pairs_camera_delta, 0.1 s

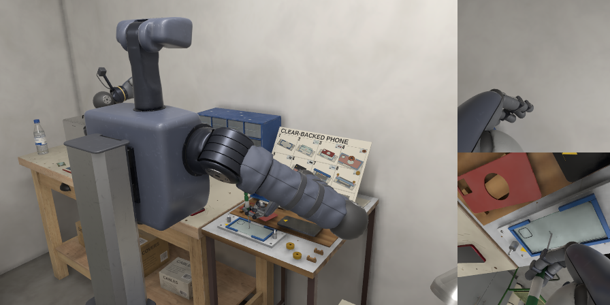R 64 166 1302, -95 -10 30, 0 94 33, 49, tips 16 13 124, 25 76 125, 4 78 125, -10 43 56, -22 41 51. L -286 -291 1449, 97 -25 7, 18 44 -88, 96, tips 15 12 123, 21 -106 124, 4 -106 125, -13 -107 122, -28 -104 102. Base. Camera 701, -4 -95 -32

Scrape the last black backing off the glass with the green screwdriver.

R: position x=+5 y=+2 z=-5 grip=-15 thumb thumb_x=+0 thumb_y=+11 thumb_z=-1 index index_x=-2 index_y=-2 index_z=+0 middle middle_x=+2 middle_y=-2 middle_z=+0 ring ring_x=+0 ring_y=+0 ring_z=+0 little little_x=+0 little_y=-1 little_z=+1 | L: position x=+0 y=+0 z=+0
